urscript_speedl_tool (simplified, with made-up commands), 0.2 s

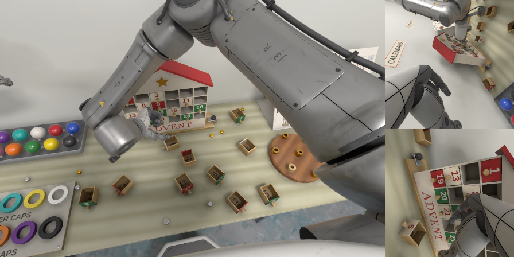R -102 532 395, 62 75 24, -37 1 93, 38, tips 13 14 134, 16 88 135, 7 47 80, -11 44 71. L -513 318 373, -19 78 60, -95 1 -32, 34, tips 13 -16 134, 16 -86 135, 7 -47 80, -11 -43 71. Base. Camera 660, 0 80 60, 100 0 0

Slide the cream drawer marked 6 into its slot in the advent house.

right: speedl(in_tool([0.058, 0.006, 0.052, -0.07, -0.12, -0.07]), a=5)
right: rq_move(162)
right: set_thumb([0.000, 0.000, 0.000])
right: set_index([0.000, 0.000, 0.000])
right: set_middle([0.000, 0.000, 0.000])
right: set_ring([0.000, 0.000, 0.000])
left: speedl(in_tool([0.000, 0.000, 0.000, 0.00, 0.00, 0.00]), a=5)
left: rq_move(169)
left: set_thumb([0.000, 0.000, 0.000])
left: set_index([0.000, 0.000, 0.000])
left: set_middle([0.000, 0.000, 0.000])
left: set_ring([0.000, 0.000, 0.000])
set_base([0.000, 0.000, 0.00])
